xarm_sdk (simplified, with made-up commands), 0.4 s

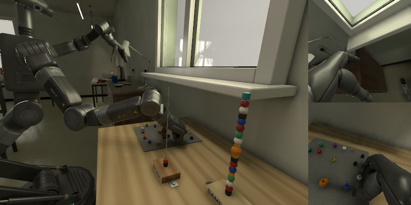R 425 -665 17, 18 25 -95, 81 -59 0, 14, tips 17 26 106, 17 67 108, 6 43 74, -10 40 66, -21 39 59. L 497 -86 362, 0 0 -100, -100 0 0, 96, tips 15 12 123, 21 -106 124, 4 -106 125, -13 -107 122, -28 -104 102. Camera -2 -1010 315, 65 72 -25, 74 -67 2
right.set_servo_cartesian([425.1, -665.1, 17.1, -179.8, -18.1, 53.9])
right.set_gripper_position(124)
right.move_thumb(17.4, 26.4, 106.5)
right.move_index(17.1, 67.5, 108.0)
right.move_middle(6.1, 43.5, 73.9)
right.move_ring(-9.7, 40.2, 65.9)
right.move_little(-21.4, 38.8, 59.1)
left.set_servo_cartesian([496.6, -85.6, 362.5, 179.9, 0.1, -90.0])
left.set_gripper_position(850)
left.move_thumb(15.1, 12.0, 123.1)
left.move_index(21.1, -105.7, 124.2)
left.move_middle(4.0, -106.2, 125.3)
left.move_ring(-12.5, -106.9, 121.6)
left.move_little(-28.1, -104.4, 102.2)

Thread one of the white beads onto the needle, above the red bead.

right.set_servo_cartesian([427.3, -668.4, 1.3, -180.0, -18.1, 53.9])
right.set_gripper_position(64)
right.move_thumb(17.3, 29.1, 106.5)
right.move_index(17.8, 59.6, 108.0)
right.move_middle(6.1, 43.5, 74.0)
right.move_ring(-9.7, 40.1, 65.5)
right.move_little(-21.1, 38.9, 59.2)
left.set_servo_cartesian([496.6, -86.1, 362.3, 179.9, 0.0, -90.0])
